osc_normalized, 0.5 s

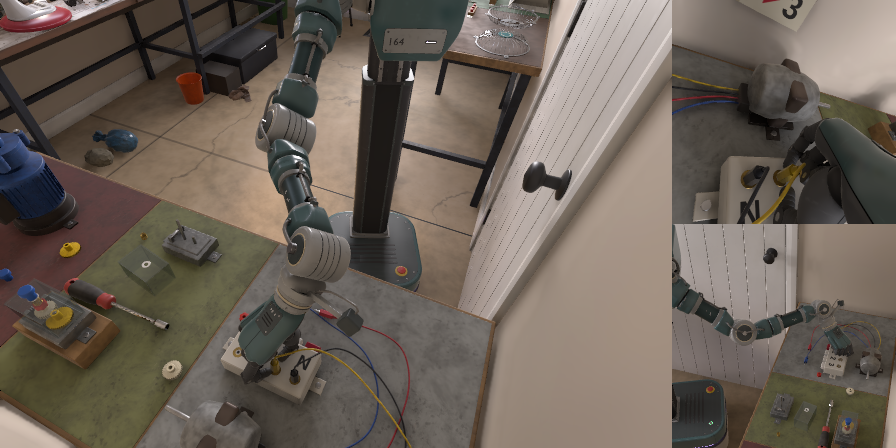R 728 -248 37, 5 3 -100, 59 -81 0, 7, tips 12 32 105, 18 64 108, 7 45 63, -10 43 56, -22 42 51. Base. Camera 970 -161 655, -67 1 -74, 0 100 2

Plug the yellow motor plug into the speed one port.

[0.007, 0.005, 0.135, 0.000, 0.000, 0.000, 0.82, 0.026, -0.005, 0.006, 0.000, 0.000, 0.000, -0.006, -0.006, 0.049, 0.001, -0.014, 0.045, 0.004, -0.010, 0.034, 0.000, 0.000, 0.000]
